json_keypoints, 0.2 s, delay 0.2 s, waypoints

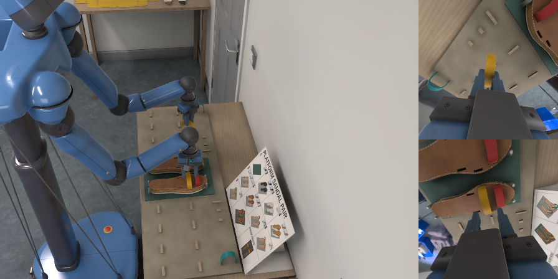R 517 -70 127, 0 0 -100, 100 -5 0, 40. L 547 248 137, 1 1 -100, -82 -58 -1, 19. Base. Camera 378 -1263 1526, 13 70 -70, 99 -14 4
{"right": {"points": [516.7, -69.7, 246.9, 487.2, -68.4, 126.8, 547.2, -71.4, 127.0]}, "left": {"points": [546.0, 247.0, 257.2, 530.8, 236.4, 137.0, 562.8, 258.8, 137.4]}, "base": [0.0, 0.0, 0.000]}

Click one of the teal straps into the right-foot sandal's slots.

{"right": {"points": [546.4, -172.8, 262.1, 520.1, -159.5, 141.9, 573.8, -186.3, 142.2]}, "left": {"points": [515.5, 149.3, 263.8, 506.2, 148.4, 143.8, 526.5, 149.9, 143.9]}, "base": [-0.2, 0.2, 0.000]}
